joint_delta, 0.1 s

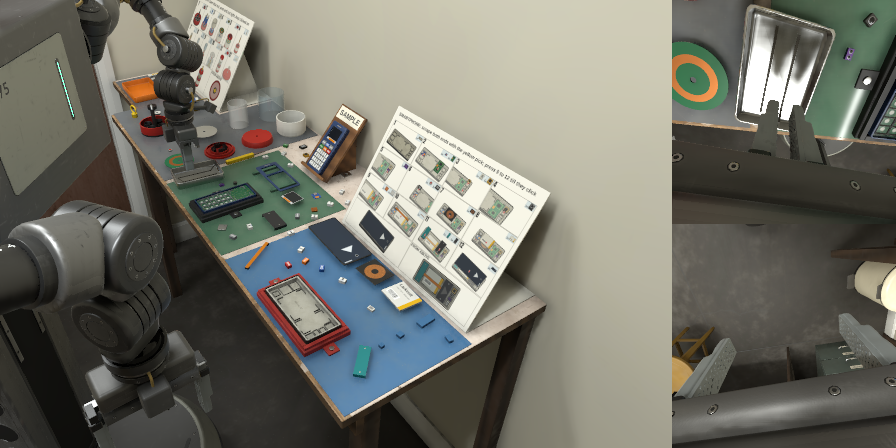R joints 110 50 -122 131 -70 0 -147, 400 -329 178, 0 0 -100, 73 68 0, 110. L joints 63 104 -114 137 -46 -29 -36, 135 493 55, 0 0 -100, 57 -82 0, 13. Torso joints 785. Base. Camera 666 -714 797, -10 80 -60, 99 12 0

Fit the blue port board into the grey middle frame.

R500499500499500500500500 L509483555488439532492500
